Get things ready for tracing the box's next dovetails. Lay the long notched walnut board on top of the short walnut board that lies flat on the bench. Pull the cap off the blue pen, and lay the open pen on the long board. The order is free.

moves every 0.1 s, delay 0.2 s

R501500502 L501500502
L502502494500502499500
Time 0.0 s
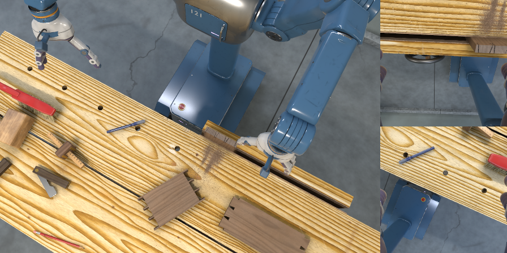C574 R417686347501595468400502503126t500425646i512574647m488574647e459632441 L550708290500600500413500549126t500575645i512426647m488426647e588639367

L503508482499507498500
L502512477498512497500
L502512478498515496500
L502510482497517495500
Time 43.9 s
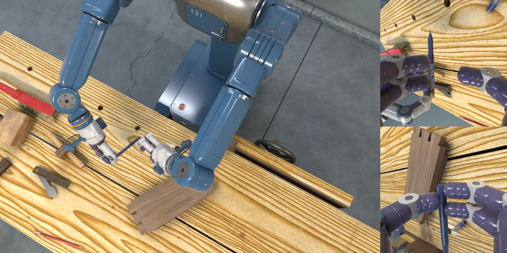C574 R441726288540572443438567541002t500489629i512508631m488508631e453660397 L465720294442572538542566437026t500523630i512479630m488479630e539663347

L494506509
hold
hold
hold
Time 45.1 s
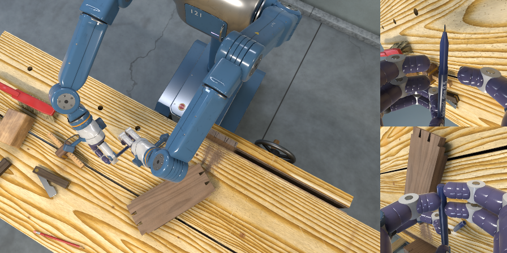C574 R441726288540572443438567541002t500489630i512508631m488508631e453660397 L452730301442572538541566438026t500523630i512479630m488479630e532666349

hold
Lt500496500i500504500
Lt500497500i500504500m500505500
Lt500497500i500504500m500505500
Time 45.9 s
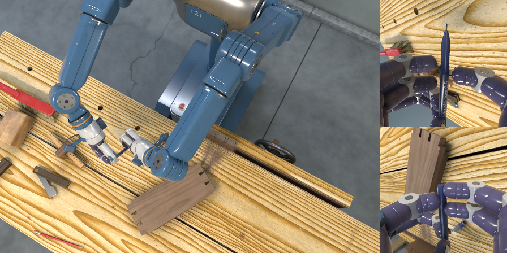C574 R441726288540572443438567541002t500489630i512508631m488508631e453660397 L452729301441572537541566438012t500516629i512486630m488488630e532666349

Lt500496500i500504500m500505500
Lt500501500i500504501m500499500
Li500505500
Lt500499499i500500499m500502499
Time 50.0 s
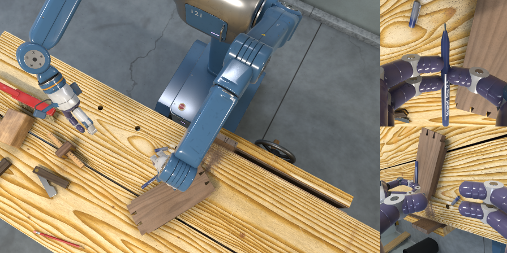C574 R429704305540572443438567541030t500475630i512523631m488523631e448648413 L482734280483598511553518417002t500512629i512492630m488493631e536665347

L530526489494502488500
L528530490498501494500
L523530493
L516527498
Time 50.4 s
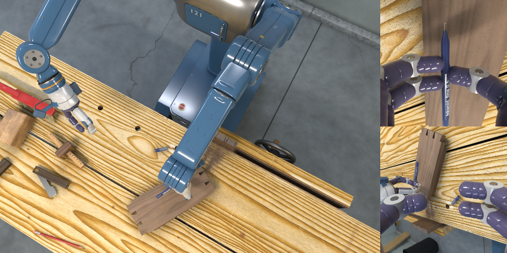C574 R429704305540571443438567541030t500475630i512523631m488523631e448648413 L493743273499600501552502415002t500512629i512492630m488493631e536668345

L510521502500500499500
L505514505t500496498i500503498m500504497
L504508507t500499499i500501499m500502499
Lt500501500i500499500m500499500
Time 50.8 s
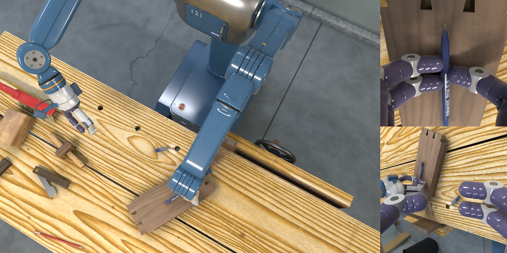C574 R429704305540571443438567541030t500475630i512523631m488523631e448648413 L496751270500600501552501414002t500512629i512492630m488493630e538670342

Lt500503500i500497500m500497500
Lt500505501i500494501m500494501
L503505506t500510502i500489501m500487501
Lt500510502i500488501m500486501
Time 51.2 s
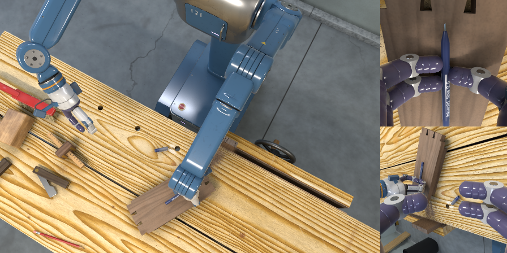C574 R429704305540571443438567541030t500475630i512523631m488523631e448648413 L497751270500600500552500414006t500514628i512490629m488491629e538670342

Lt500510502i500489501m500487501
Li500492501
hold
Lt500500502i500500501m500500501
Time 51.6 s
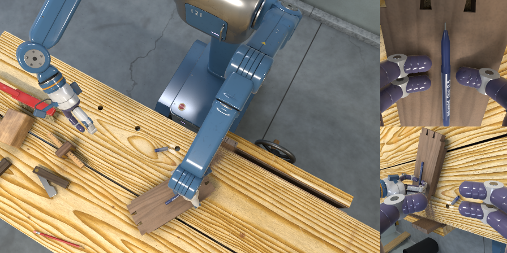C574 R429704305540571443438567541030t500475630i512523631m488523631e448648413 L496751270500600500552500414027t500523629i512479630m488478630e538670342

Lt500495500i500501500
Lt500492498i500503499m500503499
Lt500491497i500505498m500505498
Lt500494498m500504499
hold
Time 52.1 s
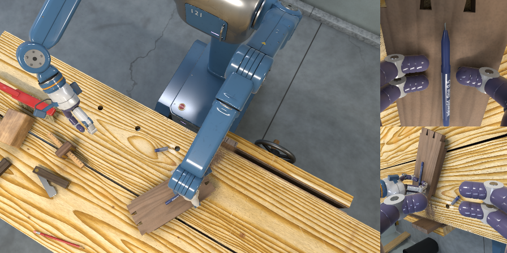C574 R429704305540571443438567541030t500475630i512523631m488523631e448648413 L496751270500600500552500414022t500518628i512479630m488478629e538670342

L504501507t500499500i500501500
L505491507i500501500m500501500
L506478507500500500500t500506503i500499502m500500502
L508465506495500502500
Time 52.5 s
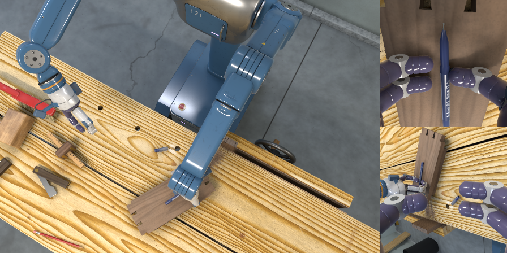C574 R429704305540571443438567541030t500475630i512523631m488523631e448648413 L496751270500600501552501414015t500514627i512482628m488481629e538670342

L511463508492500505500t500512503i500492502m500493502
L515464510488500507500t500517504i500481508m500481508
L517469509485500509500t500519508i500481508m500482508
L519471508484500510500
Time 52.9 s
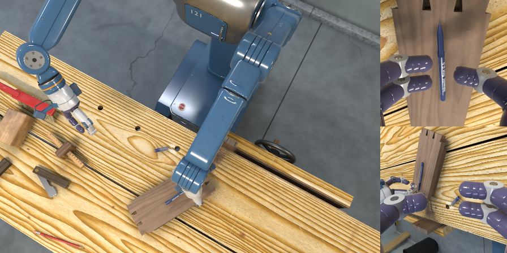C574 R429704305540572443438567541030t500475630i512523631m488523631e448648413 L499737271495600492552496415027t500522630i512479631m488478631e544655351

L521474509485500509500
L523477510487500507500
L520482509490500505500
L513489506495500503500
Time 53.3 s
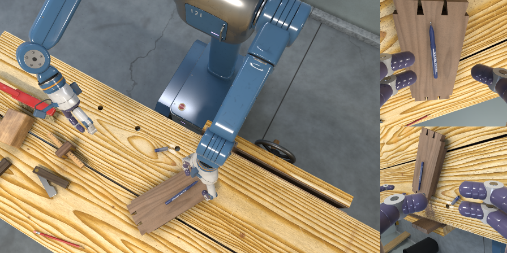C574 R429704305540572443438567541030t500475630i512523631m488523631e448648413 L506725273482594469553483417059t500539637i512462638m488463638e557641365

hold
hold
hold
hold
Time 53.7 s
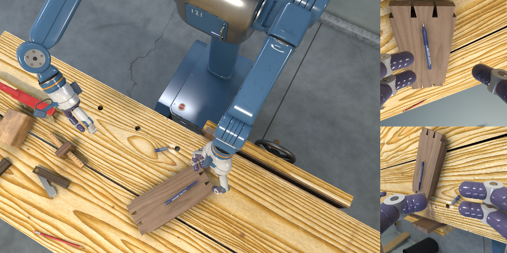C574 R429704305540571443438567541030t500475630i512523631m488523631e448648413 L511721275478591463554480418060t500539638i512462638m488463638e562638368

hold
hold
hold
R501500502
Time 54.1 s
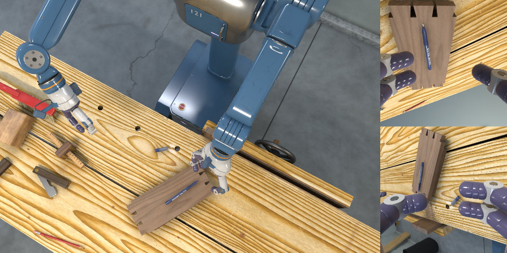C574 R429704305540571443438567541030t500475630i512523631m488523631e448648413 L510722275479591464554480418060t500539638i512462638m488463638e562638368

L501499502
hold
hold
hold
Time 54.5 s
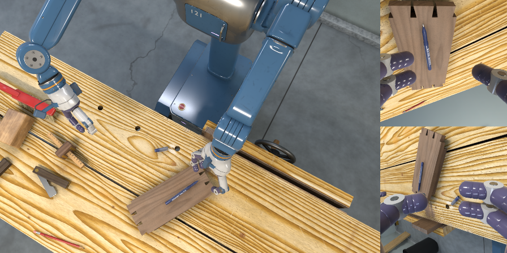C574 R429705305540572443438567541030t500475630i512523631m488523631e448648413 L510722275479591464554480418060t500539638i512462638m488463638e562638368

hold
hold
hold
hold
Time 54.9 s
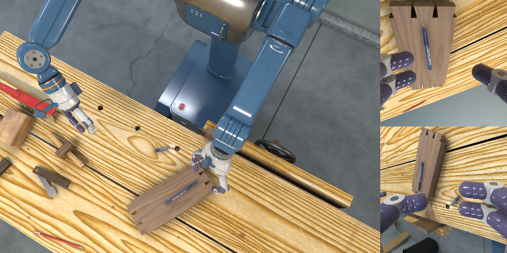C574 R429705305540571443438567541030t500475630i512523631m488523631e448648413 L510722275479591464554480418060t500539638i512462638m488463638e562638368

hold
hold
hold
hold
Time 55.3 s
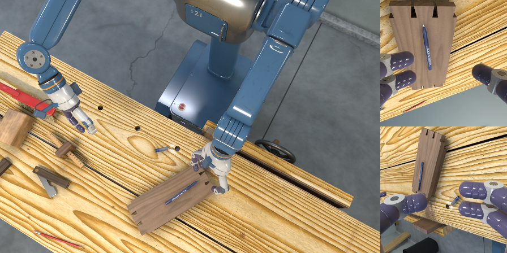C574 R429705305540571443438567541030t500475630i512523631m488523631e448648413 L510722275479591464554480418060t500539638i512462638m488463638e562638368

done
